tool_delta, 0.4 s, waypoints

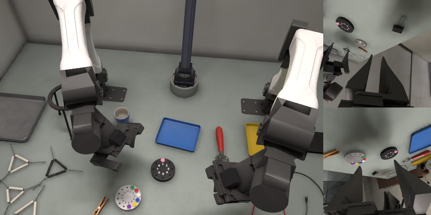R -108 685 398, 54 83 -15, 47 -14 87, 75. L 127 628 267, -60 80 -3, 24 15 -96, 22. Camera 769, -1 77 64, 100 1 0

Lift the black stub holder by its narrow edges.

R472533549480482455500 L439498537520481546500
